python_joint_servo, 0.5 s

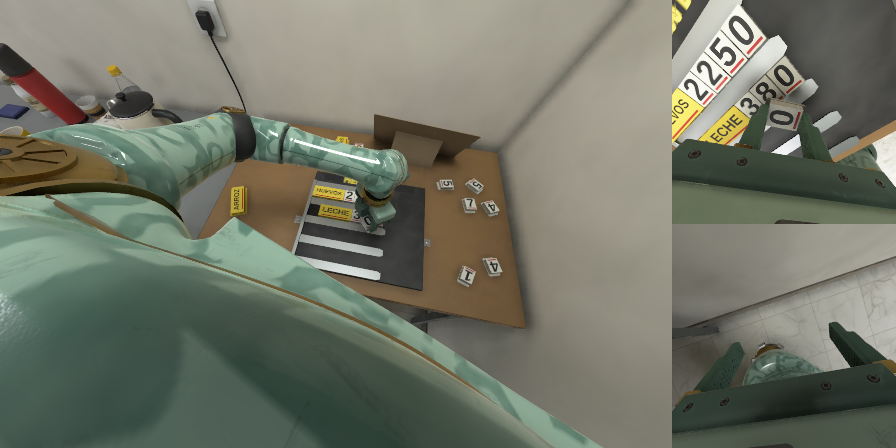R joints -27 5 -10 70 134 58 94, 55 -313 562, -3 -39 -92, -96 -23 13, 110. L joints 60 30 -85 101 90 -101 -111, 395 109 864, -1 0 -100, -56 -83 0, 39. Torso joints 398. Base. Head 32 63. Camera 100 33 1415, 39 24 -89, 53 -85 0
right.servo_j([-0.471, 0.093, -0.178, 1.223, 2.331, 1.010, 1.633])
right.gripper.move(0.110)
left.servo_j([1.047, 0.521, -1.486, 1.767, 1.567, -1.760, -1.943])
left.gripper.move(0.039)
torso.move(0.398)
base.move(0.000, 0.000, 0.000)
head.move(0.557, 1.099)

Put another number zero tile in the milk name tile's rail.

right.servo_j([-0.472, 0.092, -0.178, 1.223, 2.331, 1.009, 1.634])
left.servo_j([1.071, 0.254, -1.466, 1.395, 1.548, -1.714, -2.674])
left.gripper.move(0.029)
